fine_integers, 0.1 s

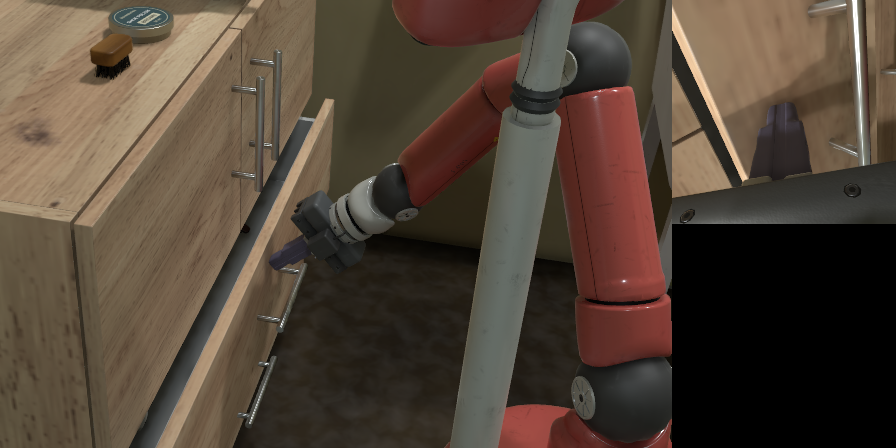R 287 500 134, -7 75 -66, 6 -65 -75, 0. Camera -887 118 981, 82 21 -53, 28 -96 6
28654,49994,13390,-22850,-1036,458,0

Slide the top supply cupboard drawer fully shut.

28468,52241,13367,-22700,-1079,524,9
